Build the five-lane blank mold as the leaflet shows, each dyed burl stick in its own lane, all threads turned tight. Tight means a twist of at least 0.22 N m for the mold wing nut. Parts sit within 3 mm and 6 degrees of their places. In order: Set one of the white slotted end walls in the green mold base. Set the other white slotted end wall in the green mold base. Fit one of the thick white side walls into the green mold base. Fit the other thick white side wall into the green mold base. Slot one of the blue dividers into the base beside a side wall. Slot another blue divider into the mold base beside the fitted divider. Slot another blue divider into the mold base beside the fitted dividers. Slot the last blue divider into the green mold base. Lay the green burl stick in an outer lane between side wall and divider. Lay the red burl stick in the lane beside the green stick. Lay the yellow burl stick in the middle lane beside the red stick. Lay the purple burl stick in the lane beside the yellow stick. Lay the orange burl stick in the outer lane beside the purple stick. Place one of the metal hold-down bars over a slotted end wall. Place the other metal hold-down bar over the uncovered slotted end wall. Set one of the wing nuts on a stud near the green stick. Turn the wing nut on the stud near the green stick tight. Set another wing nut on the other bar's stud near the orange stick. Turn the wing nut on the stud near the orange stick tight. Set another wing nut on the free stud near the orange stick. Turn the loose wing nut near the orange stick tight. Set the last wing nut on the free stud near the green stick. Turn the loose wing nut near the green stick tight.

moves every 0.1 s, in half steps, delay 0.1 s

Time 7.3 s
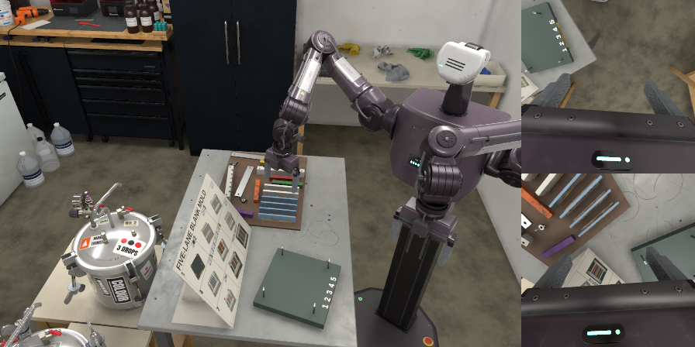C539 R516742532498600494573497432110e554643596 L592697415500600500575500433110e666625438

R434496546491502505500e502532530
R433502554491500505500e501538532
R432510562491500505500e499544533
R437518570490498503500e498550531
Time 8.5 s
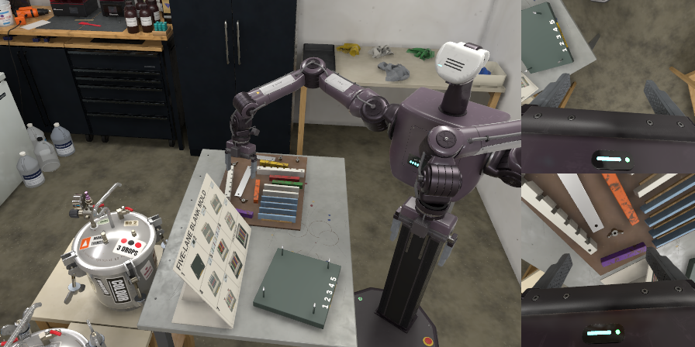C539 R481765575497598478583490445110e553674611 L592698415500600500575500433110e666625438

R489556550508474501500e471544480
R489548546508474501500e471538478
R486538542508474503500e470530474
R488530542510474503500e474524471
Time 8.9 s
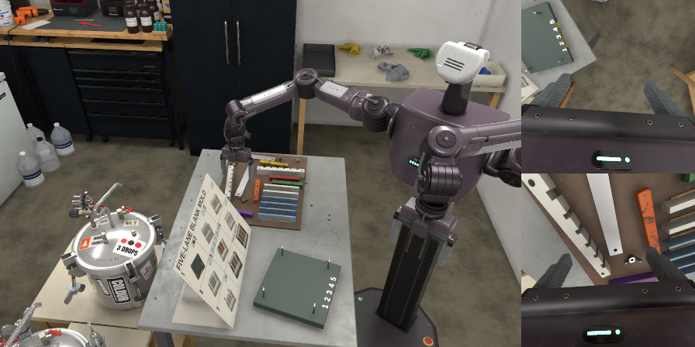C539 R477778586501599483592493462110e548683608 L592698415500600500575500433110e666625438

R485518539510474503500
R487510536512476502500
R485502535512478502500
R485496533510480503500
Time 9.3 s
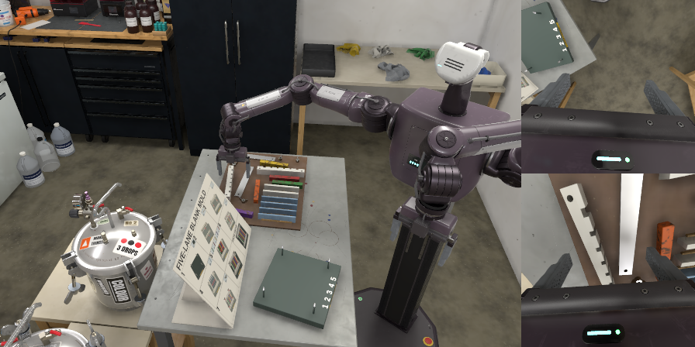C539 R473782595502600492598497480110e543687603 L592698415500600500575500433110e666625438

R488494528508484503500
R489490524508486503500e487504480
R491488520507490503500e485500482
R494490511504492501500e488500484
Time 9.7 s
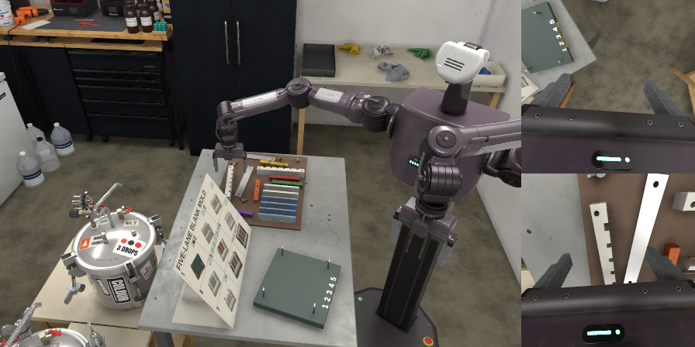C539 R469780601501600498600499493110e540688599 L592697414500600500575500433110e666625438

R499494506e490498485
hold
hold
hold
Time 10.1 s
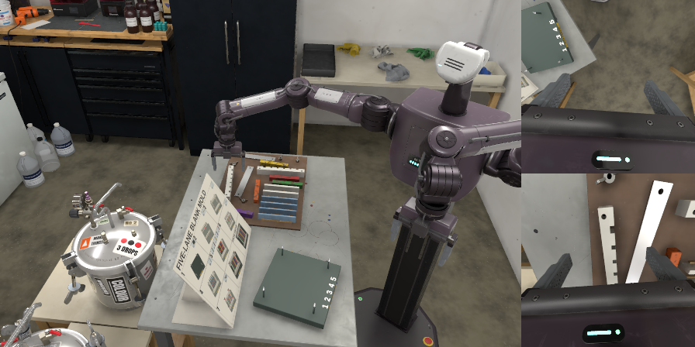C539 R468780602500600500600500495110e539687598 L592698414500600500575500433110e666625438

hold
hold
R508496501
R510494501
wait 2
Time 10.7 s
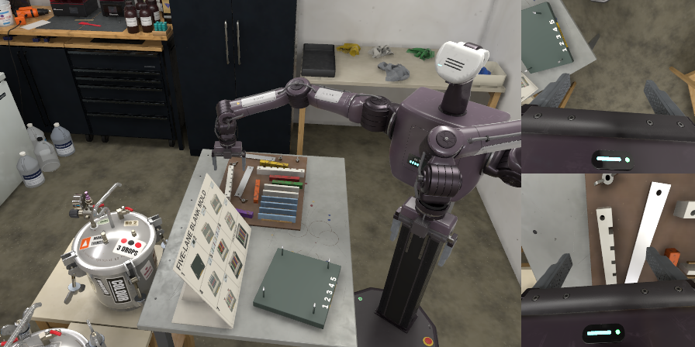C539 R469779602500600500600499495110e539687598 L592698414500600500575500433110e666625438

R504498499
hold
R504498499500500502460
R504496499500500502460
R506496501500500500460
